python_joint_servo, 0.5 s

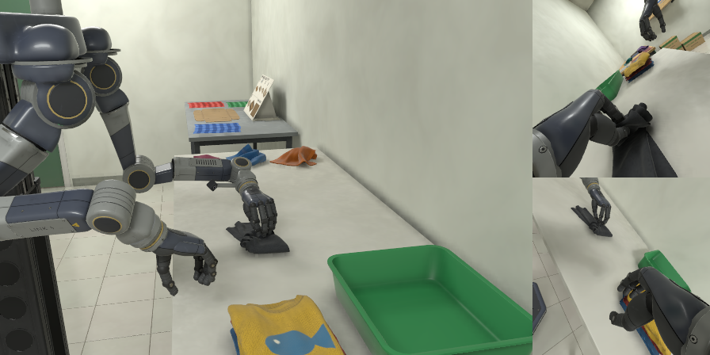R joints -29 -43 58 125 68 -69 -51, 280 -282 917, 8 5 -100, 85 53 9, 41, tips 15 19 124, 21 75 125, 4 75 125, -12 76 122, -27 78 110. L joints 23 20 -20 64 74 -81 -94, 479 69 840, 10 -49 -87, -16 85 -50, 2, tips 13 -34 125, 17 -51 126, 4 -52 126, -13 -49 123, -28 -49 109. Torso joints 650. Base. Camera 300 -1071 1377, 17 94 -31, 98 -18 -1
right.servo_j([-0.512, -0.756, 1.015, 2.188, 1.184, -1.197, -0.889])
right.gripper.move(0.041)
right.move_thumb(0.015, 0.019, 0.124)
right.move_index(0.021, 0.075, 0.125)
right.move_middle(0.004, 0.075, 0.125)
right.move_ring(-0.012, 0.076, 0.122)
right.move_little(-0.027, 0.078, 0.110)
left.servo_j([0.393, 0.341, -0.345, 1.124, 1.294, -1.417, -1.648])
left.gripper.move(0.002)
left.move_thumb(0.013, -0.034, 0.125)
left.move_index(0.017, -0.051, 0.126)
left.move_middle(0.004, -0.052, 0.126)
left.move_ring(-0.013, -0.049, 0.123)
left.move_little(-0.028, -0.049, 0.109)
torso.move(0.650)
base.move(0.000, 0.000, 0.000)

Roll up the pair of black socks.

right.gripper.move(0.042)
right.move_ring(-0.012, 0.075, 0.122)
right.move_little(-0.027, 0.077, 0.110)
left.servo_j([0.390, 0.350, -0.376, 1.189, 1.178, -1.414, -1.544])
left.gripper.move(0.040)
left.move_thumb(0.015, -0.018, 0.124)
left.move_index(0.021, -0.075, 0.126)
left.move_middle(0.004, -0.073, 0.125)
left.move_ring(-0.013, -0.072, 0.123)
left.move_little(-0.028, -0.074, 0.109)
